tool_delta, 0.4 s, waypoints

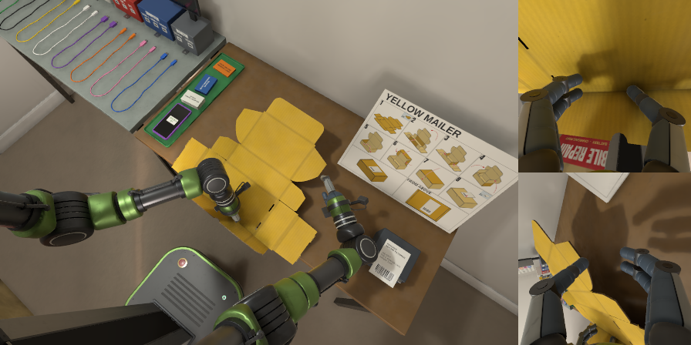R 200 874 304, -11 64 76, 33 75 -58, 45, tips 0 -32 145, 12 30 146, -12 30 146. L -124 932 264, -15 97 20, 57 25 -78, 64, tips 0 42 146, 12 -39 146, -12 -39 146. Base. Camera 1757, -1 93 38, 100 2 0

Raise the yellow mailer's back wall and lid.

R470452524509499497500t500500500i500500500m500500500 L499500503501500500504t500504500i500499500m500500500 B500500500
